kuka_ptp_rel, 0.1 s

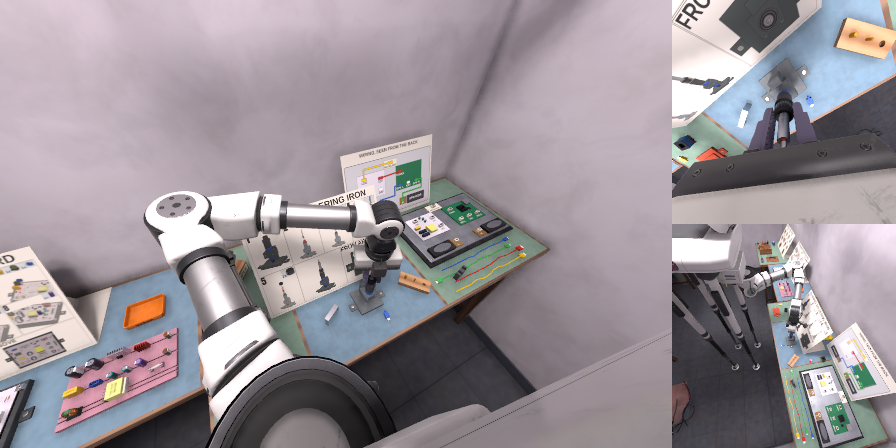R joints -28 98 95 131 88 82 92, 529 -217 136, 1 1 -100, -26 -97 -1, 26. Torso joints 668. Base. Camera 247 -24 682, 67 -21 -71, -30 -95 0

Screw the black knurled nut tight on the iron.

PTP_REL {A1 -0.19, A2 -0.31, A3 -0.14, A4 0.04, A5 0.12, A6 0.26, A7 12.73}
GRIP(0.0)
